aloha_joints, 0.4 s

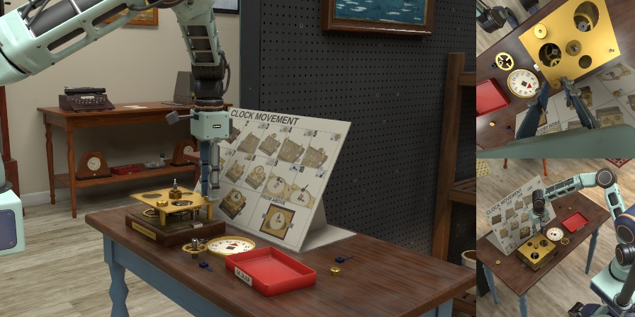R joints 27 56 60 97 -55 61 -118, 540 120 104, 1 1 -100, 18 98 1, 33. Torso joints 331. Base. Camera -32 -847 395, 55 81 -19, 83 -56 1
[0.469, 0.981, 1.055, 1.686, -0.963, 1.073, -2.056, 0.24, 0.331, 0.000, 0.000, 0.000]

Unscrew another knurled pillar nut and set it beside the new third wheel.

[0.427, 0.927, 0.974, 1.688, -0.888, 1.021, -1.678, 0.24, 0.331, 0.000, 0.000, 0.000]
